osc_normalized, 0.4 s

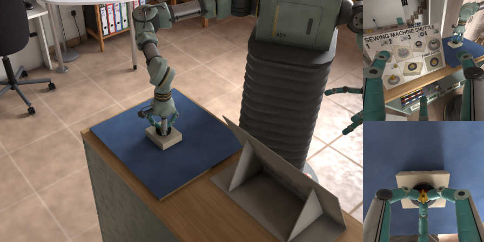R 461 -386 57, 0 -2 -100, -90 -44 1, 18, tips 0 -17 132, 15 8 132, -16 9 132. L 432 205 260, 55 -75 -37, -63 -66 41, 142, tips 0 82 147, 71 -41 147, -71 -41 147. Base. Camera 1571 47 1114, -72 -24 -65, -31 95 0

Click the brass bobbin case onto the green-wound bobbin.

[-0.004, 0.001, 0.025, 0.000, 0.000, 0.000, 0.95, 0.000, 0.000, 0.000, 0.000, 0.000, 0.000, 0.000, 0.000, 0.000, -0.003, -0.001, 0.001, 0.000, 0.000, 0.000, -1.00, 0.000, 0.000, 0.000, 0.000, 0.000, 0.000, 0.000, 0.000, 0.000, 0.000, 0.000, 0.000]
